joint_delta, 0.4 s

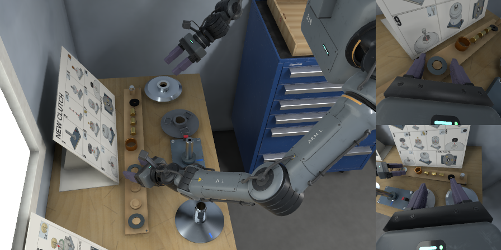R joints 57 77 -110 125 19 -30 -112, 450 -265 200, 77 29 -57, 35 -94 0, 58. L joints 48 27 -98 65 8 -2 -114, 598 52 33, 60 -58 -54, -70 -72 0, 62. Torso joints 649. Base. Camera 526 782 1073, -9 -65 -75, -99 10 3

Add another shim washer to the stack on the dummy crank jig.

L500500500500500500500486 B500500500
